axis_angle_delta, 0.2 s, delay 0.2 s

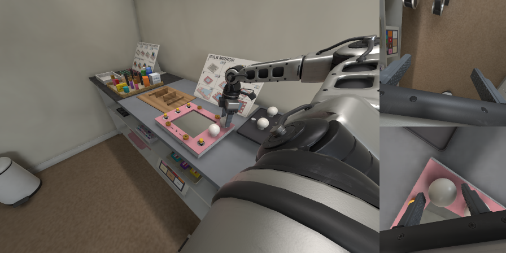R 303 -543 70, 0 0 -100, -68 73 0, 66. L 293 199 396, 0 0 -100, 0 100 0, 110. Base. Head -48 39. Camera 98 -63 432, 52 -57 -63, -74 -68 0

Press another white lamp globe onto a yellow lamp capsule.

right position: -5.5 -1.7 3.2; rotation: -0.23 0.76 0.61 0.1
left position: 0.0 0.0 0.0
base: 0.0 0.0 0.0
